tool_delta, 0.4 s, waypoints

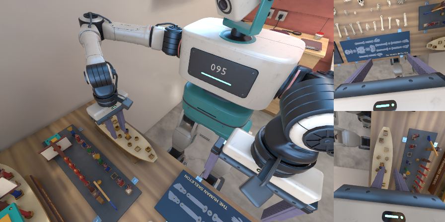R -175 502 364, 0 100 0, -63 0 -77, 33. L 163 377 112, 0 100 0, -78 0 63, 128. Base. Camera 644, 2 72 69, 100 -3 0

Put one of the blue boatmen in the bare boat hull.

R517590530499501501500 L500501500 B500500500
